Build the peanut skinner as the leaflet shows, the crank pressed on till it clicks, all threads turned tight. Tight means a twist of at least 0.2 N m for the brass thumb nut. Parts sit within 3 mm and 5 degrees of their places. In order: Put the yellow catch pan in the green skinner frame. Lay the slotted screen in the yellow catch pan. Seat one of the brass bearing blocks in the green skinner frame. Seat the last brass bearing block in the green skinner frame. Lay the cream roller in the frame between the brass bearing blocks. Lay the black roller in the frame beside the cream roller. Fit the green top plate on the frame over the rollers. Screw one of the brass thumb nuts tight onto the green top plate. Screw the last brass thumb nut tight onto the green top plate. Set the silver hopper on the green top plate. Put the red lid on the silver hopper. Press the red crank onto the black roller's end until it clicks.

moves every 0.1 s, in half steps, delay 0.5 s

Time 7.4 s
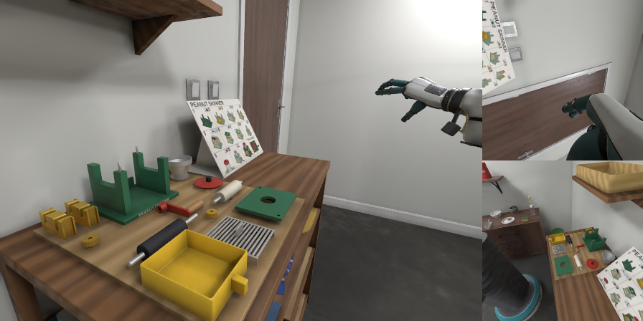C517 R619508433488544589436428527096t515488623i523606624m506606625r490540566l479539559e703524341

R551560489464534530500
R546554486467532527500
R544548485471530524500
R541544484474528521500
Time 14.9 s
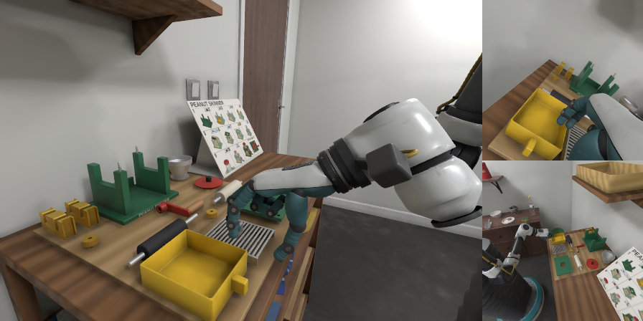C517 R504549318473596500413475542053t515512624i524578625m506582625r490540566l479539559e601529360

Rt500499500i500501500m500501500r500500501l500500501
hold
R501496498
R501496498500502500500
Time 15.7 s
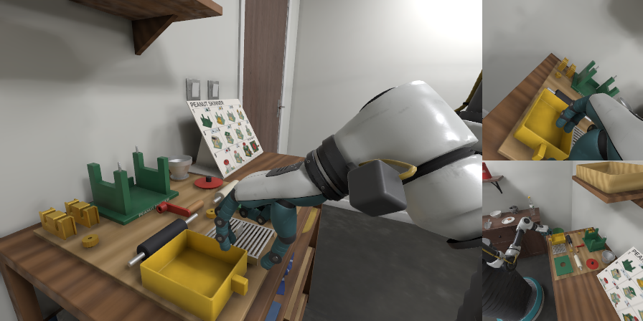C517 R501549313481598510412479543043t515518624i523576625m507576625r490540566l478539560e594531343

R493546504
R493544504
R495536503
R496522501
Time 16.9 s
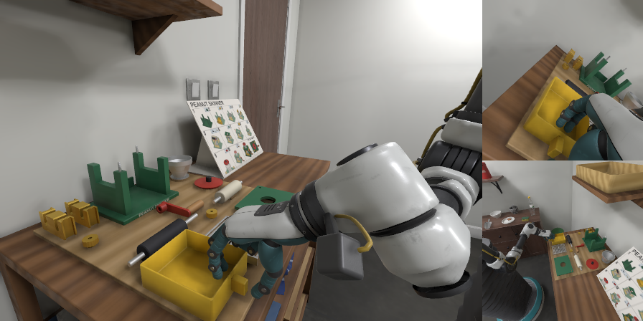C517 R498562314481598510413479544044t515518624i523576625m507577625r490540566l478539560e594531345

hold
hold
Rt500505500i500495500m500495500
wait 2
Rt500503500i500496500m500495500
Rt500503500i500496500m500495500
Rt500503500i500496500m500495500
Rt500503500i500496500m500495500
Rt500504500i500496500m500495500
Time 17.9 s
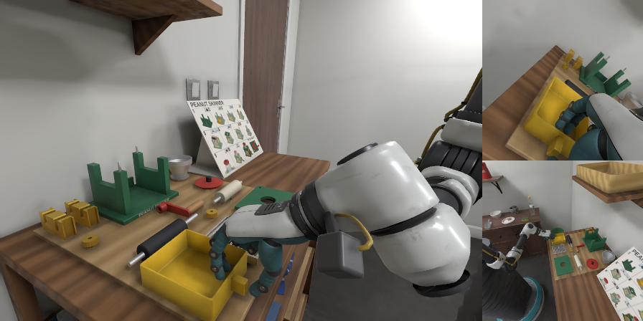C517 R498562314481598510413479544035t515522624i523572625m507572625r490540566l478539560e594531345

Ri500496500m500495500
Rt500499500i500495500m500501500
Rt500504499i500498499m499498499r500500499l501500499
Rt501513497i499496499m499494498r500500497l501500498
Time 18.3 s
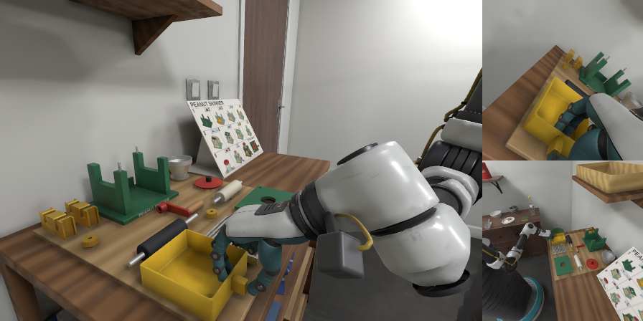C517 R498562314481598510413479544027t515525624i523567625m507567625r490540566l478539560e594531345

Rt502521494i499493497m499491496l501500497
Rt502521494i499492497m500491496r500500497
R502494500i499490497m500490496r500500497l501500497
R502488500r500500497
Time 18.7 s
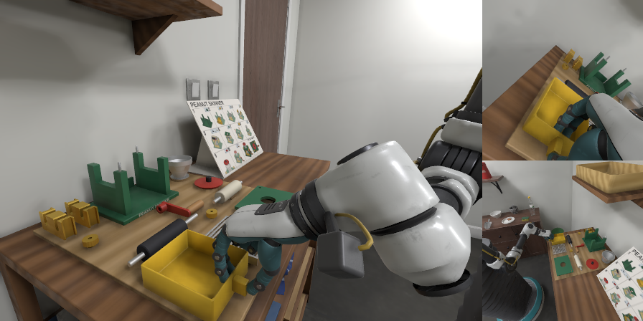C517 R498562314481598510413479544025t515525625i524564626m507565626r490540566l478539560e594531345

R502478500r500500497l500500498
R499468502r500500497l500500498
R495460512
R490456525r500501497l500501498
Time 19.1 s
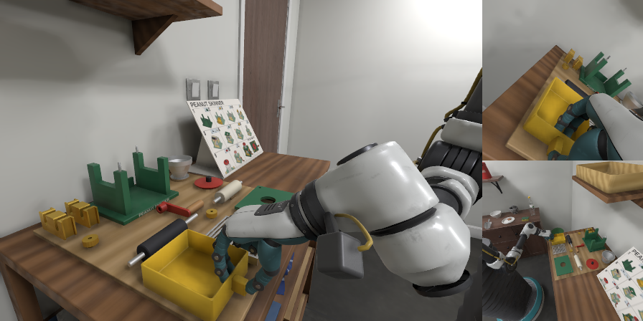C517 R498562314481598510413479544021t516528624i524564625m506564625r490540563l479539557e594531345

R482456544
R474462560
R467468574r499501499l500501499
R462478586
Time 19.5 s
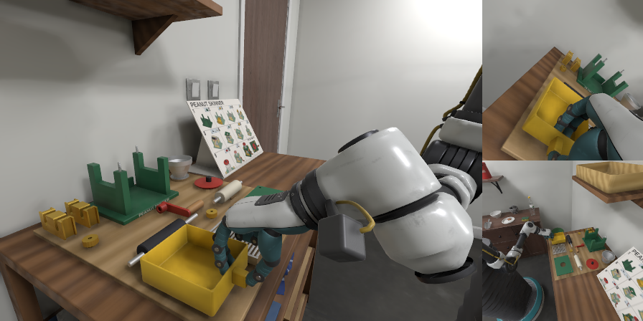C517 R498558315481598509413479544021t516527624i524564625m507564625r490540559l479539554e593531345

R459486591
R457490593r500501499l500501499
R459494591
R460498588502502501500
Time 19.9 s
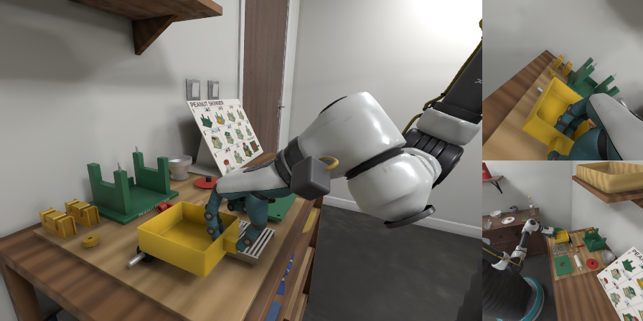C517 R493550325481598509413479544021t516527624i524564625m507564625r490541557l479540552e587528356

R464502579
R469502565
R477502549
R484502535
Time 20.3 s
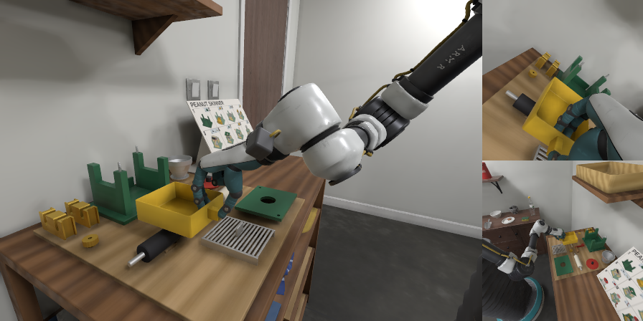C517 R486549341481598509413479544021t516527624i524564625m507564625r490542557l478542552e577514380

R492500518
R498498507
hold
hold
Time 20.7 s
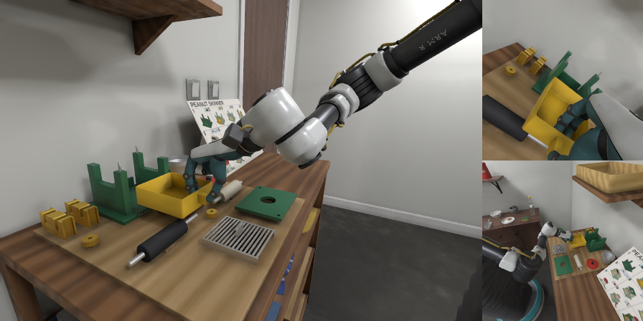C517 R478550359481598510413479544021t516527624i524564625m507564625r490542556l478542551e569495396

R500498500
R498500500
R496500499
R496500499
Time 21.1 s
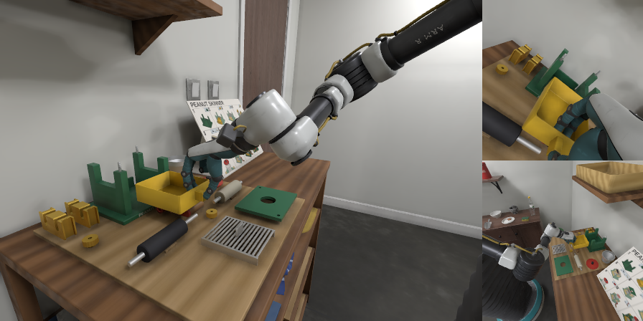C517 R476550363481598510413479544021t516527624i524564625m507564625r490542556l478542551e567489398

R494500501
R493498504502500501500
R490496502
R490496502500500502500
R490496502
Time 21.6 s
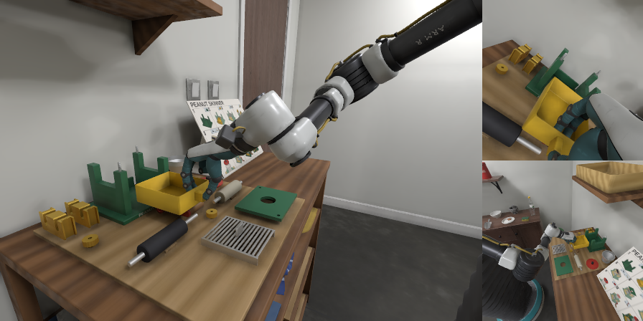C517 R475551363481598510413479544021t516527624i524564625m507564625r490542556l478542551e567490398

R491496504
R489496505
R487496505
R489496505
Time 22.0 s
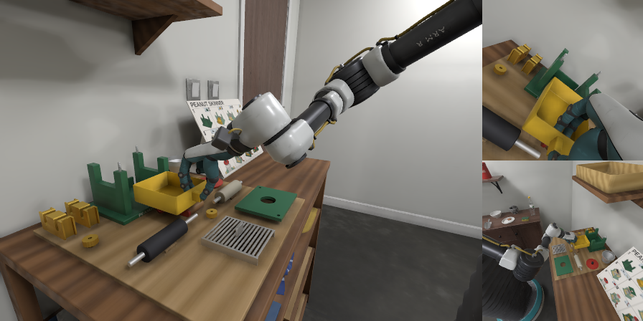C517 R474551364481598511413478544021t516527624i524564625m507564625r490542556l478542551e567492397

R492496502
R496496501
hold
hold
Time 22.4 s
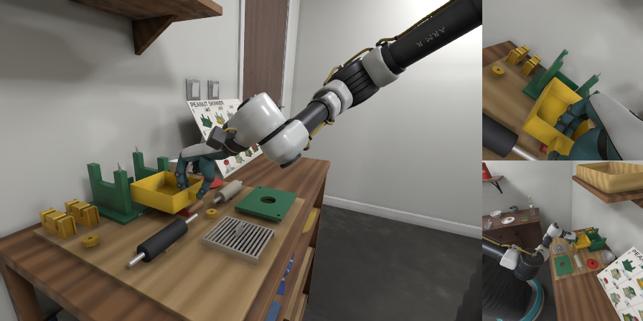C517 R472552365481598511413478544021t516527624i524564625m507564625r490542556l478542551e567492396

hold
R496498501
R491502504
R483508506
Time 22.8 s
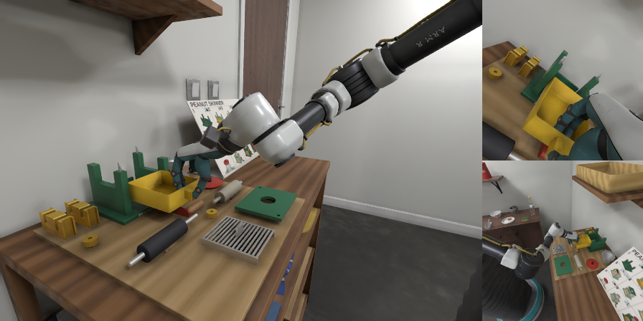C517 R469552366481598511413478544021t516527624i524564625m507564625r490542556l478542551e566493395

R476512510
R467508515
R462502520
R454496524
R451498525
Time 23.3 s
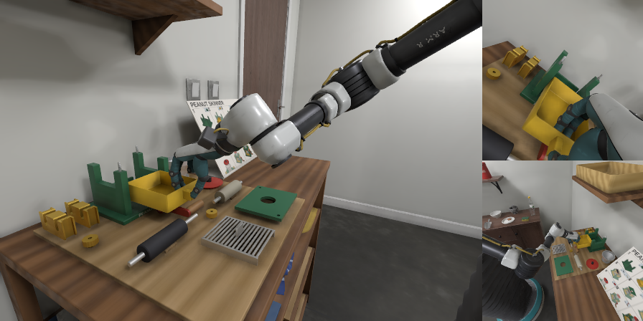C517 R468552367481598511413478544021t516527624i524564625m507564625r490542556l478542551e566494395

R449504525
R450512523
R457514519
R465512517
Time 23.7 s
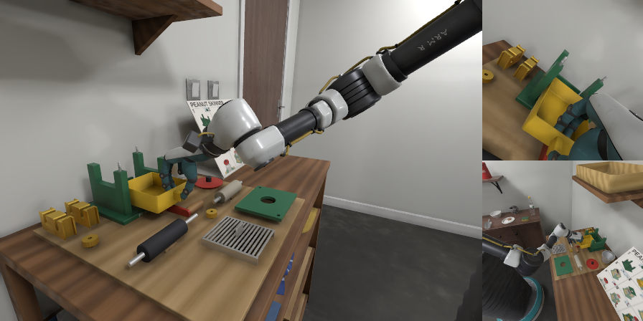C517 R461554370481598511413478544021t516527624i524564625m507564625r490542556l478542551e565498390

R476506512
R484502508
R493500504
R499498502
